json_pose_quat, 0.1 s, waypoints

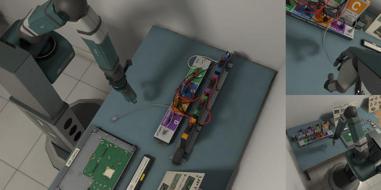R 135 -334 107, 24 44 -87, -29 -82 -50, 15, tips 17 26 107, 17 68 108, 6 44 74. Base. Camera -356 -826 1431, 35 28 -89, 51 -86 -7
{"arm": {"position": [0.135, -0.334, 0.107], "rotation": [0.246, -0.950, 0.172, -0.082], "gripper": 0.015, "thumb": [0.017, 0.026, 0.107], "index": [0.017, 0.068, 0.108], "middle": [0.006, 0.044, 0.074]}, "base": [0.000, 0.000, 0.000]}

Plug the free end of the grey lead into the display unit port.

{"arm": {"position": [0.131, -0.330, 0.101], "rotation": [0.268, -0.955, 0.118, -0.054], "gripper": 0.014, "thumb": [0.018, 0.027, 0.106], "index": [0.017, 0.066, 0.107]}}
